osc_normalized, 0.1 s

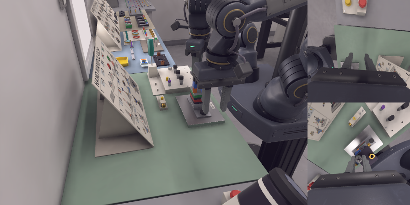R 350 63 966, 0 0 -100, -61 -79 0, 21. L 379 306 983, 0 0 -100, 100 0 0, 36. Base. Camera 587 753 1323, -10 -82 -56, -99 14 -4

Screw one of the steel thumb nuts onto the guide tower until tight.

[0.000, 0.000, 0.000, 0.001, 0.001, -0.323, 1.00, 0.000, 0.000, 0.000, 0.000, 0.000, 0.000, 0.34, 0.000, 0.000, 0.000]
